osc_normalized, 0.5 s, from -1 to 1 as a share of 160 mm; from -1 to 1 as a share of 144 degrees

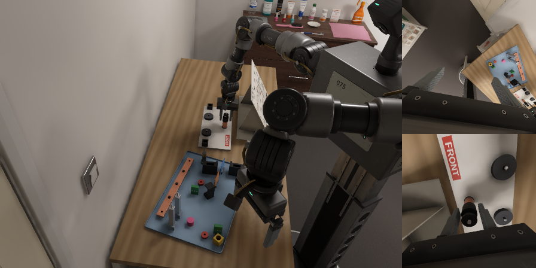R 124 -668 856, 0 0 -100, 86 -51 0, 42. L 608 177 1339, 0 0 -100, 0 -100 0, 110. Base. Camera 929 482 1952, -37 -65 -66, -89 46 5

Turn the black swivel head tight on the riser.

[-0.002, -0.003, -0.001, 0.000, 0.000, 0.006, 0.64, 0.000, 0.000, 0.000, 0.000, 0.000, 0.000, -1.00, 0.000, 0.000, 0.000]
